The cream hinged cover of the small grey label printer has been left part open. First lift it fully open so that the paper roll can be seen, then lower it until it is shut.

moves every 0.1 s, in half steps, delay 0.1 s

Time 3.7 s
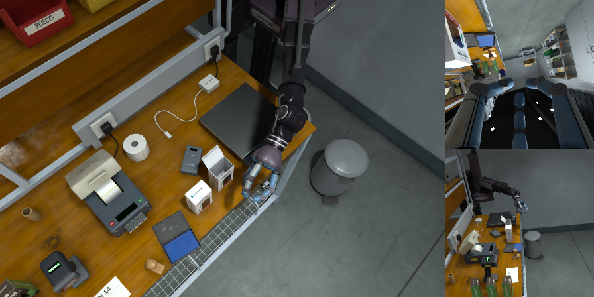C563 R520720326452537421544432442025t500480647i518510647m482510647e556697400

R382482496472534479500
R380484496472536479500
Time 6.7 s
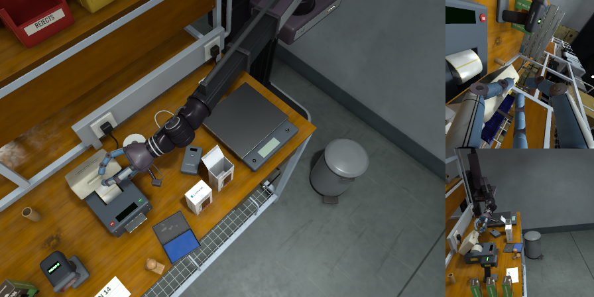C563 R420717337417532454466406496025t500480647i518510647m482510647e486698385

R455520507503484488500
R463512510497494490500
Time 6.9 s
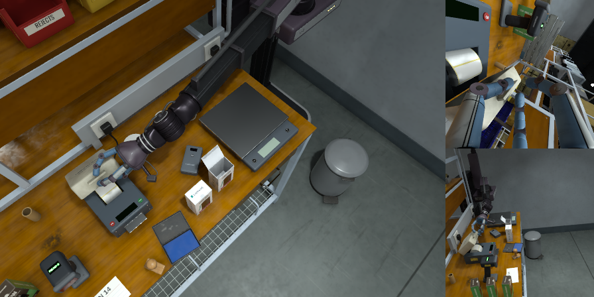C563 R416719337422535449464407492025t500480647i518510647m482510647e479698389

R468502516487502490500
R471488525477508489500
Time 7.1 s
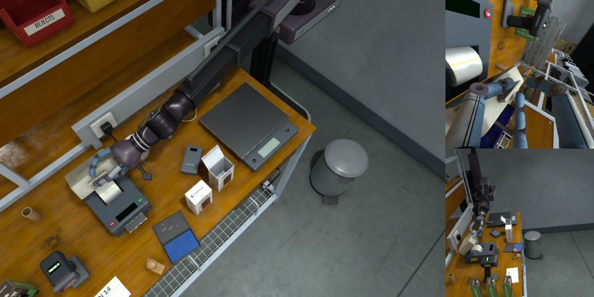C563 R413720338424537447461408492025t500480647i518510647m482510647e475698391

R470480533467512488500
R465474538461512487500
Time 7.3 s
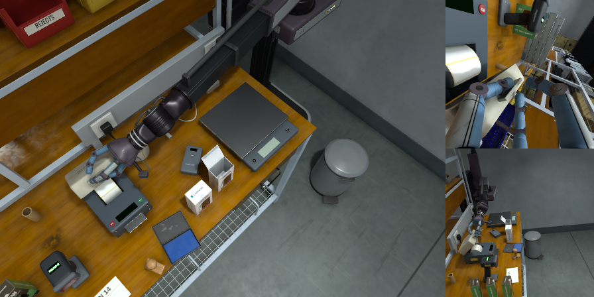C563 R410720340423536447458409500025t500479647i518510647m482510647e473698392

R463474540457514487500
R459476541457514487500
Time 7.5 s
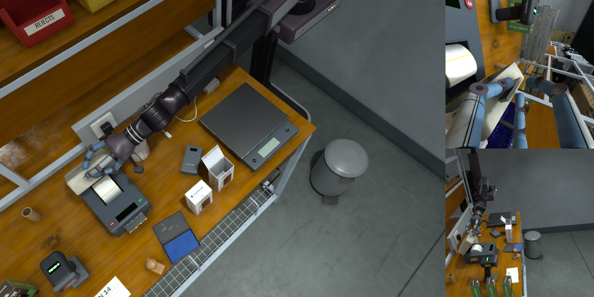C563 R407717343423533445455412511025t500479647i518510647m482510647e471697396

R459478543457514485500
R459482543458514483500
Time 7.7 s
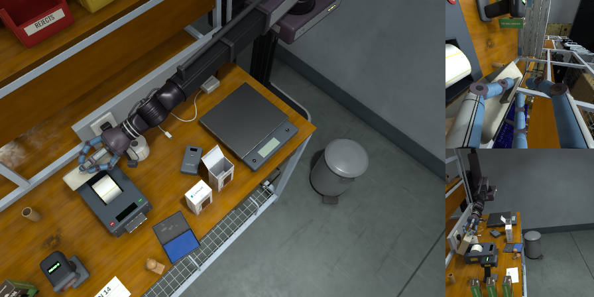C563 R404715347422529445452416524025t500479647i518510647m482510647e469697399

R456486545458514481500t500501500
R457492543460514477500
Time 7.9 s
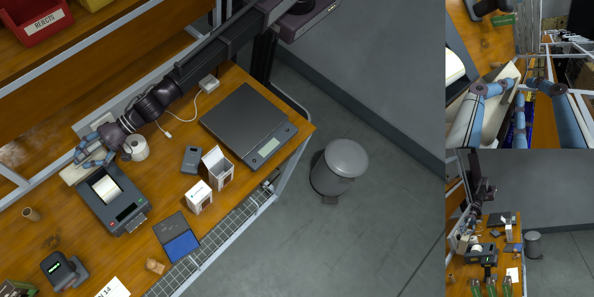C563 R400714350421527445449422536025t500479647i518510647m482510647e466697403

R457496543460512477500
R457500543463512475500
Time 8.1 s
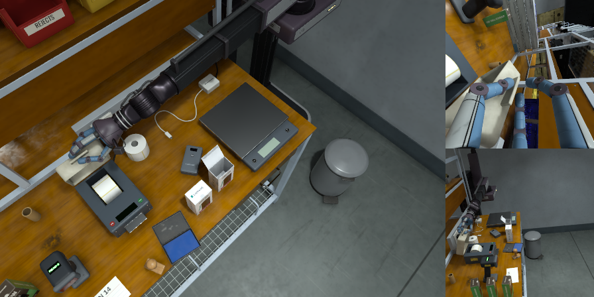C563 R397713354421526445445431547024t500480647i518510647m482510647e463697406

R455502543463512473500
R455506543465512472500
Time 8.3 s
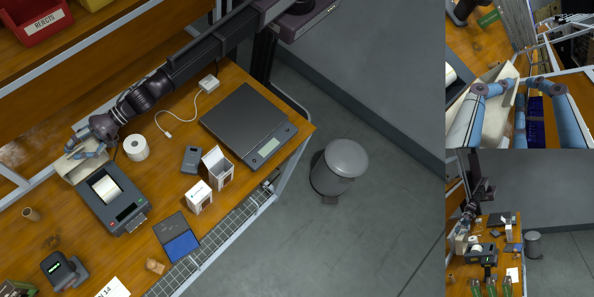C563 R393713358421525445442440556024t500480647i518510647m482510647e460698409

R455508543467512470500t500499500
R459512540471510472500
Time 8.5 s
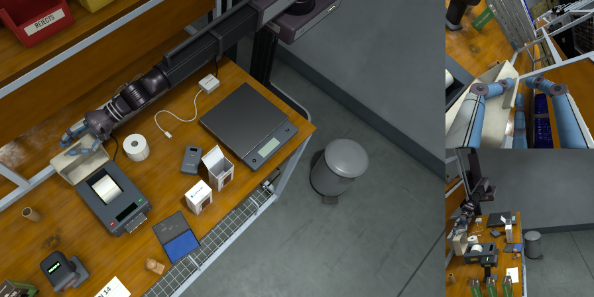C563 R389714361421526445440451563024t500480647i518510647m482510647e457698412

R464512534477510475500
R471512527480508478500
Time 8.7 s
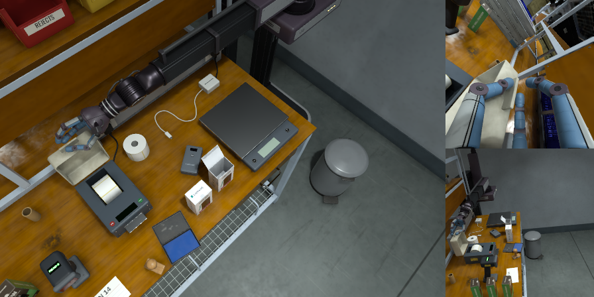C563 R386715365421528445438462569025t500479647i518510647m482510647e453697415

R475512521486506482500
R482510518490504485500
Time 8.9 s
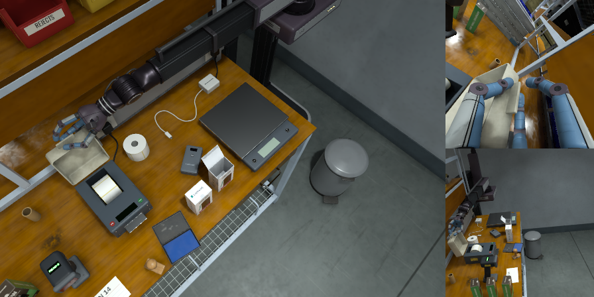C563 R383716367422530445438470572025t500479647i518510647m482510647e450698417

R486508513491504489500
R491506509
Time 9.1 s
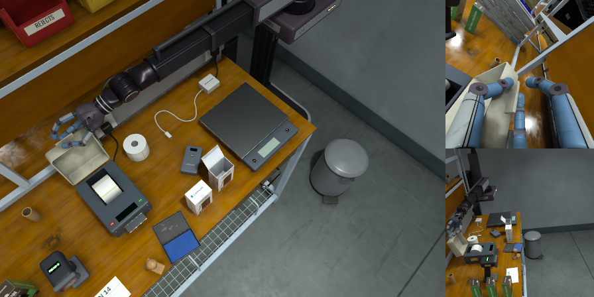C563 R382717368423531445437475574025t500479647i518510647m482510647e448697418

hold
hold
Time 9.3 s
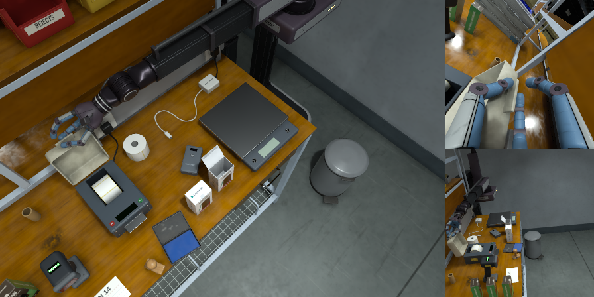C563 R381717369423532445438477575025t500479647i518510647m482510647e447697419

hold
R502500498
R511494489507498509500
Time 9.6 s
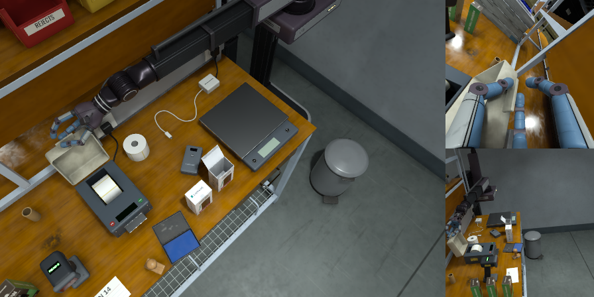C563 R381717369423532445438477575025t500479647i518510647m482510647e447697419

R525488479514494518500
R536482468521490527500
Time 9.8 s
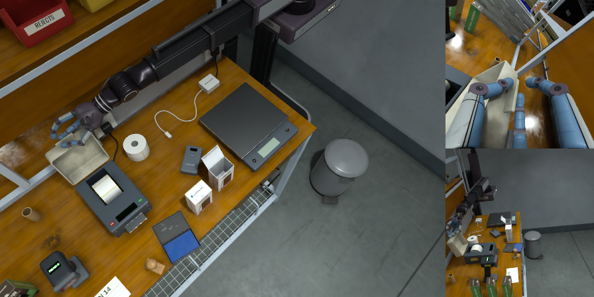C563 R382717368422531445438475574025t500479647i518510647m482510647e448697419

R545482461527488531500
R548484455531488532500
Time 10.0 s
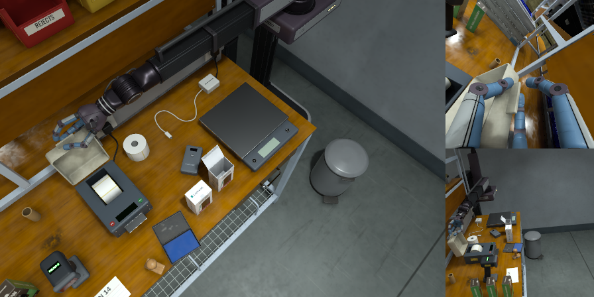C563 R385715366422529445438465570025t500479647i518510647m482511647e450697417

R548486455534488532500
R548490455535488530500m501499499
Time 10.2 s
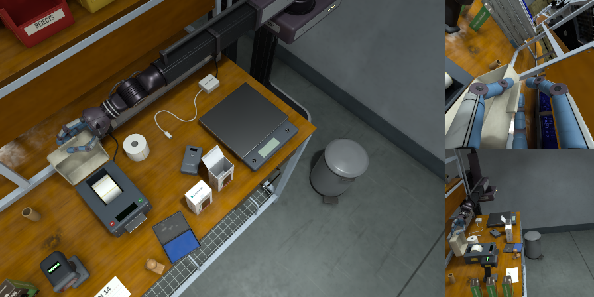C563 R389714362421527445439453564025t500479647i518510647m482511647e454697414

R548494455537488529500
R546500455537488527500
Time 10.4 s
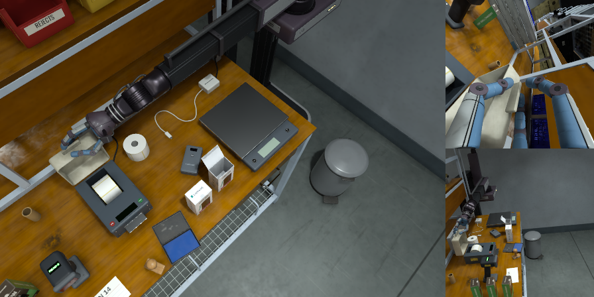C563 R392713358421525445442442557025t500479647i518510647m482511647e458697411

R546504455539488525500m501499500
R543508457540486523500
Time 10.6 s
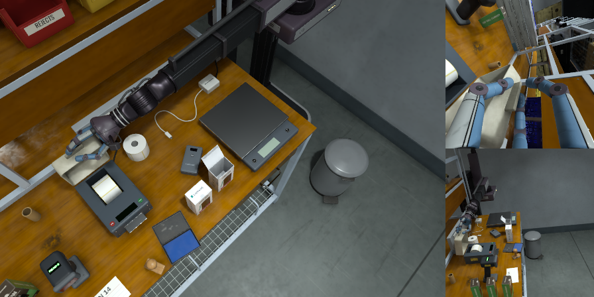C563 R396713354420525445445431548025t500479647i518510647m482511646e461697408

R543510457540486523500m501499500
R543514457540486521500
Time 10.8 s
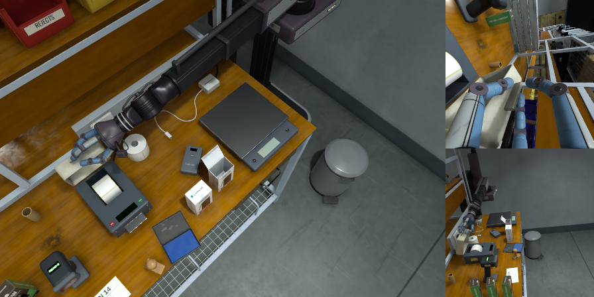C563 R400714351421526445448423537025t500479647i518510647m483510647e464697404

R543520457542486519500
R541524457543486515500m500499500
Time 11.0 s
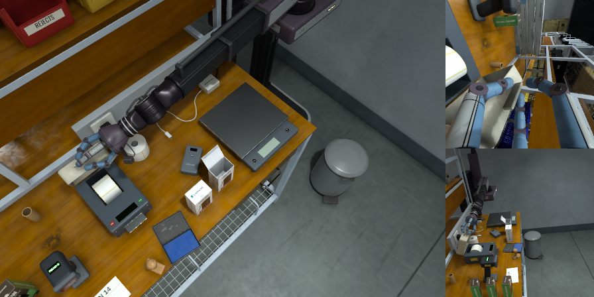C563 R404715347421528445452416526025t500479647i518510647m483510647e467697401

R539528458543486513500m499500500
R537528460543486511500
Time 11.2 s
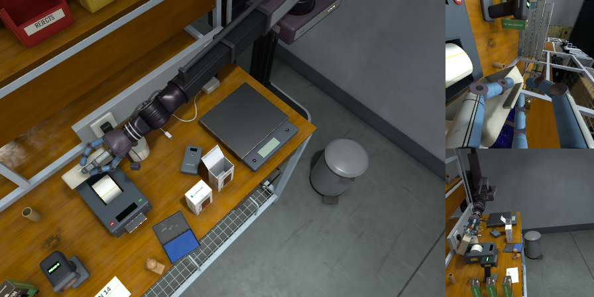C563 R407717344422531445455412513025t500479647i518510647m483510647e470698398

R534530464545486509500
R532532466545484509500
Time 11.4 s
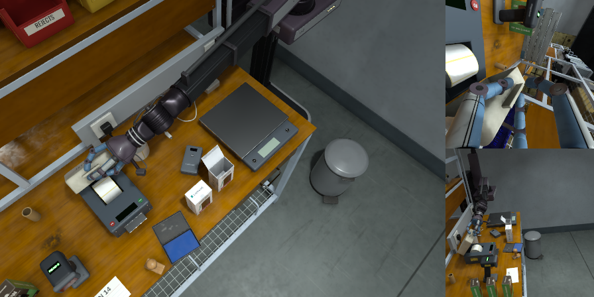C563 R410719340423535447458409500025t500479647i518510647m482510647e472698394

R530534467545484507500
R528536471545484507500
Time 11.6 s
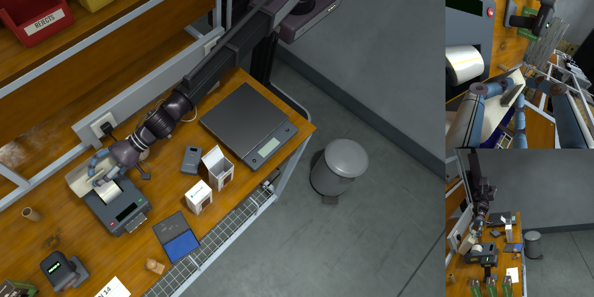C563 R413722337425540448461409486025t500479647i518510647m482510647e474697390

R525536473545486507500t500497500i503502500m498501500
R523534475543484507500m498502500
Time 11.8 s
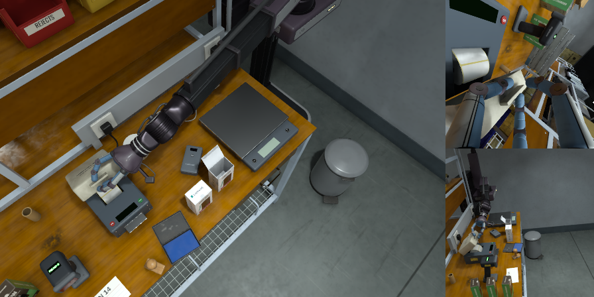C563 R415725335426545451464411473025t500479647i518510647m482510647e475697387

R521534474544484505500
R519536478544482503500t500497500i503502500m497502500
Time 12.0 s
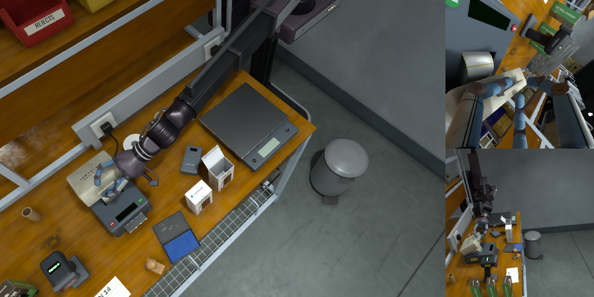C563 R417728333427550453467415460030t500477647i520511647m480511647e476697383

R519538478544482501500
R518538480542482499500t500496500i504502500m496502500
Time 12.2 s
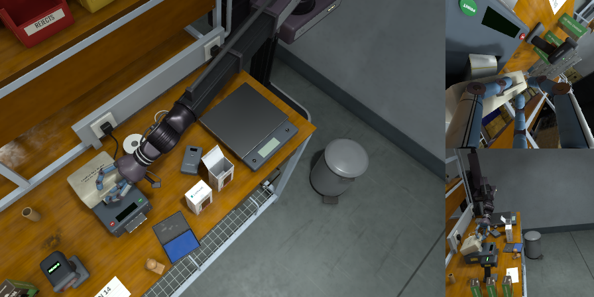C563 R419731331429555457470420448033t500475647i521512647m479512647e476697380

R516538482541484497500t500498500i502501500m498501500
R514536484537486496500t500496500i504502500m496502500
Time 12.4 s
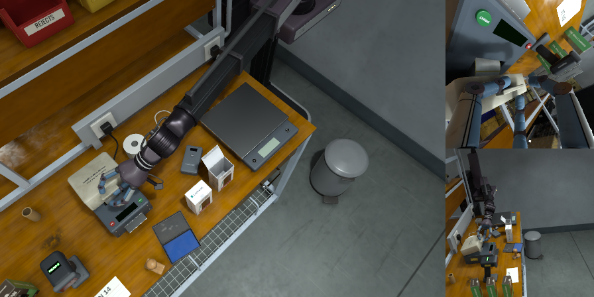C563 R420734330431561460473427437037t500473647i523513647m477513647e476697376

R512536485535486494500t500498500i502501500m498501500
R511534489531490492500t500497500i503502500m497502500
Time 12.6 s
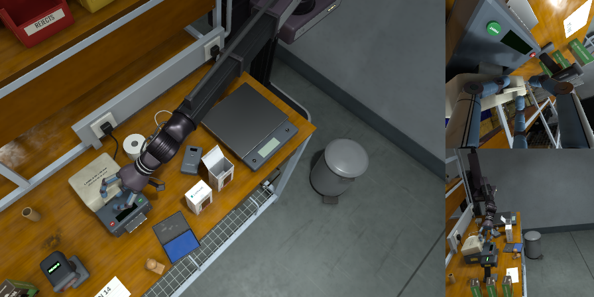C563 R422738328433565464475435428041t500471647i524514647m476514647e476697373

R509530491527492489500m498501500
R509528493523494489500
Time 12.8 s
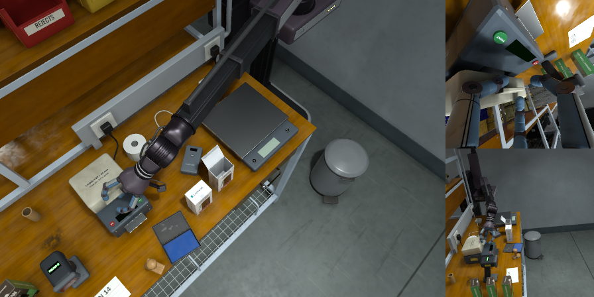C563 R422741328436570468476442422044t500470647i526515647m475515647e475698369

R509524495520496488500
R506524497516498488500
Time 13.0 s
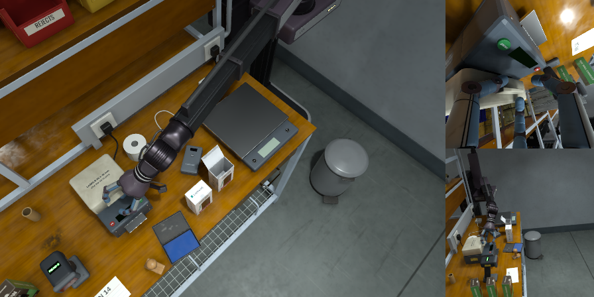C563 R423743327439574472475449418045t500469647i527516647m474515647e474697366

R504522498513498489500
R500520498510498487500
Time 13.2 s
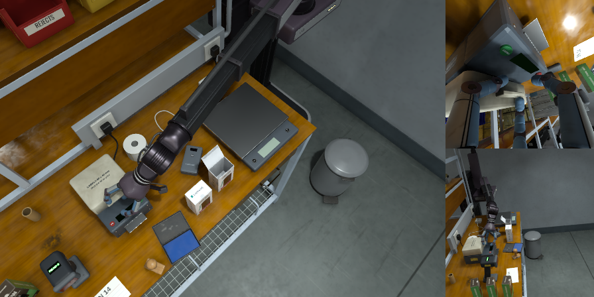C563 R424745327442577475474453415046t500469647i527516647m473515647e473697364

R498520498508500487500
R494516497
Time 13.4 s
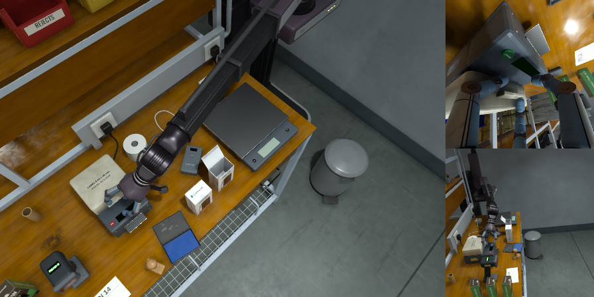C563 R424746327444580477473456414047t500469647i527516647m472517647e472697363

hold
Rm504496500
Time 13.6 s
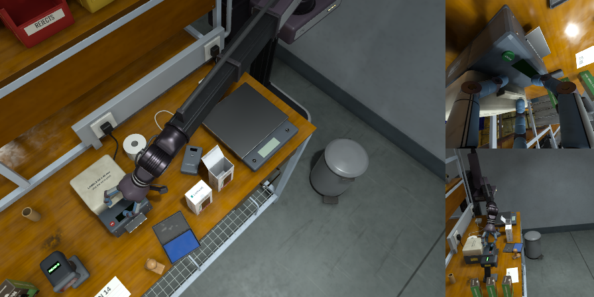C563 R424747327446581478472458413049t500469647i527516647m470518646e471697362

R494508497500500496500
Rm505495500
Rm506494500
R496504496498500500500t500494500i505503500m500497500
R498496496497500506500
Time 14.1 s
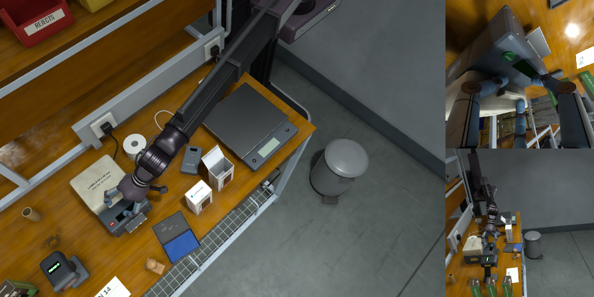C563 R424747327446581478473458413049t500469647i527516647m470519646e471697362

R507492491495500507500m499497500
R516490486495500507500t500496500
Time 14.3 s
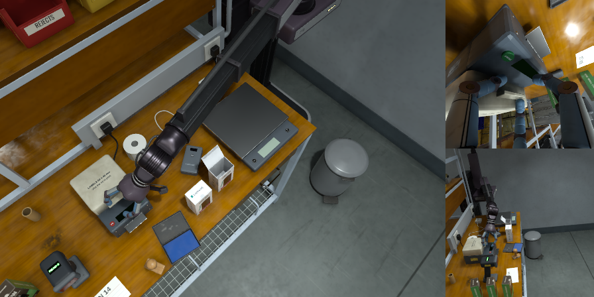C563 R424747327445580478473458413052t500466647i530517647m470517646e471697362

R527484479495500509500m498502500
R535478476492500515500t500499500
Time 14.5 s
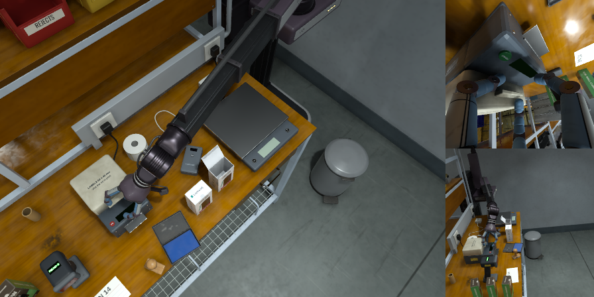C563 R425746326443579477474456414055t500463647i532518647m470516646e473697362

R539464478489500525500t500496500i504502500m495505500
R542450485486500533500t500491500i509505500m491506500
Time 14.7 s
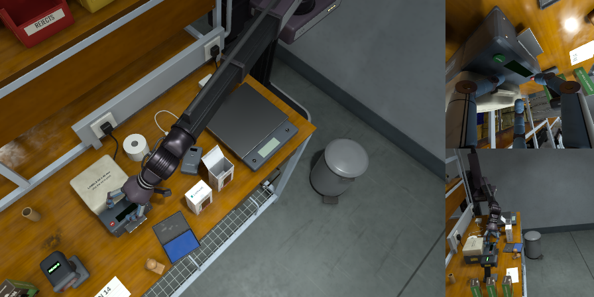C563 R427744324440576476476454415057t500462647i532518647m469517646e477697361

R541436491485500539500t500485500i513508500m487508500
R537428496483500542500t500483500i516509500m484509500
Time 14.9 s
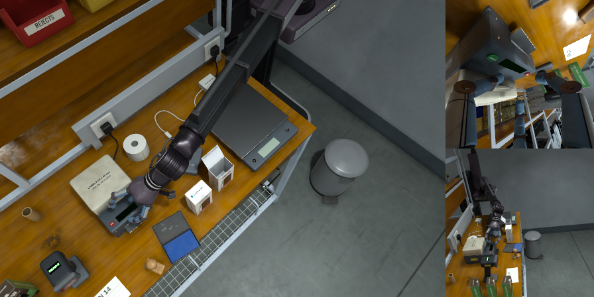C563 R431741322434570473480449417065t500459647i535520647m465520646e483697361

R534422500483500544500t500482500i517509500m483510500
R532418504483500544500t500482500i517509500m483510500
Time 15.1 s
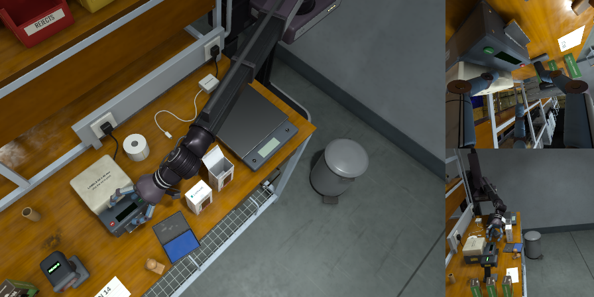C563 R434735322426561470486443419085t500449647i543525647m457525647e491697362

R532416506483500544500t500483500i516510500m483510500
R530412505483500544500t500481499i516510499m484509499
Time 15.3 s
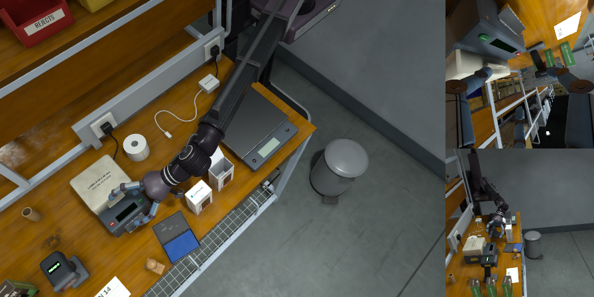C563 R436728322419549467493438422108t500437647i554531647m446531647e497697365

R527410507481500544500t500485499i512507499m488507499
R527410507483500542500t500492500
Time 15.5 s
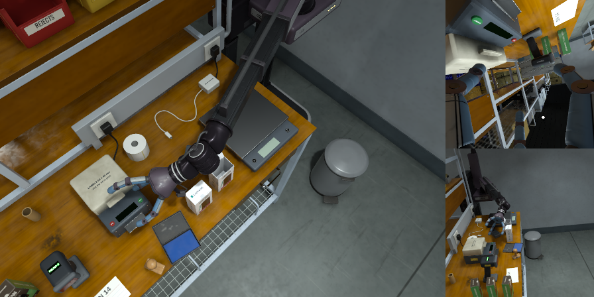C563 R439720322414537465501434425131t500426647i564537647m436537647e502697366

R523416507483500538500m497502500
R517430506486500533500
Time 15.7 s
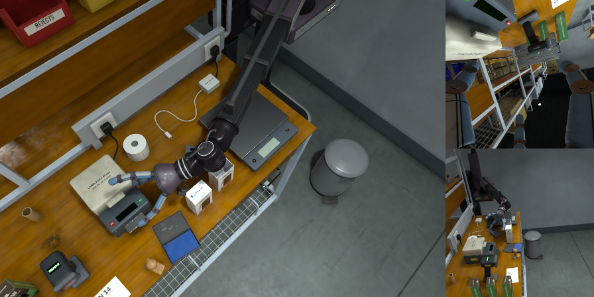C563 R441713323410525464510430429142t500418646i570541646m430540646e506697368

R511448505491500523500
R508470503494500513500
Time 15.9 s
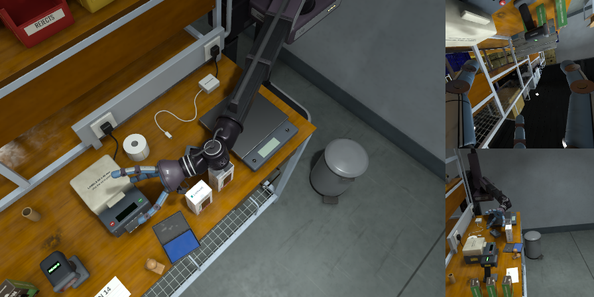C563 R442706324408514463517429432142t500418647i571541646m429541646e509697369

hold
hold
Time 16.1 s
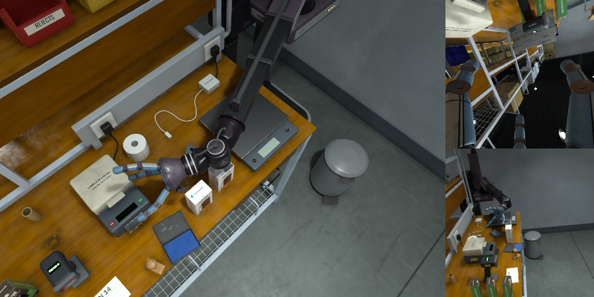C563 R443703324408509463520429433142t500418647i571541646m429541646e510697370

hold
hold
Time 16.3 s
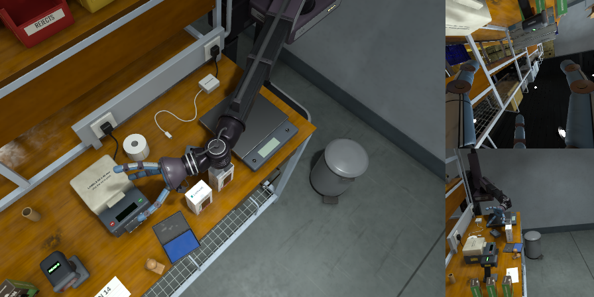C563 R443702324408508463521428434142t500418647i571541646m429541646e510697370

hold
hold
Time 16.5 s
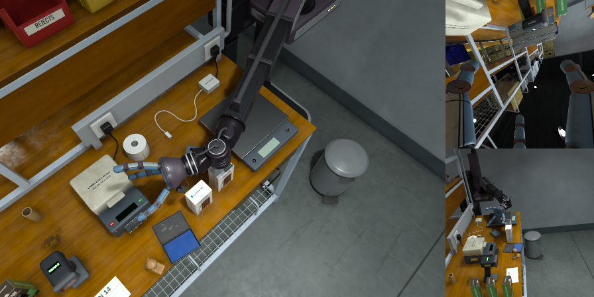C563 R443702324408508463521428434142t500418647i571541646m429541646e510697370

hold
hold
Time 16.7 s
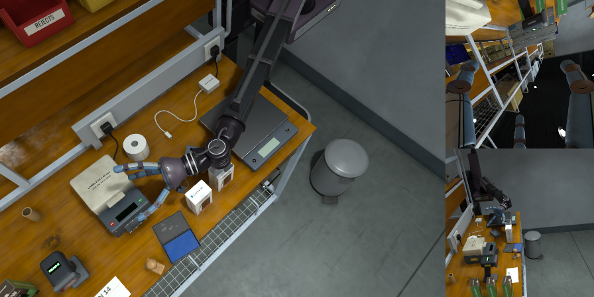C563 R443702324408508463521428433142t500418647i571541646m429541646e510697370

hold
hold
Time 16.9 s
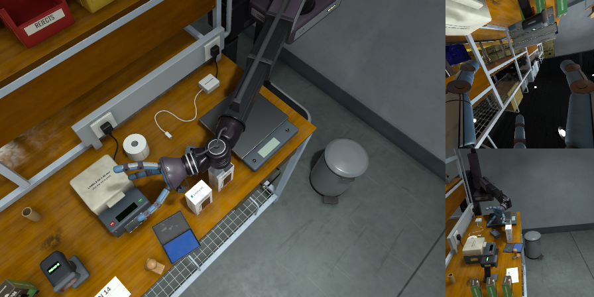C563 R443702324408508463521428433142t500418647i571541646m429541646e510697370

done
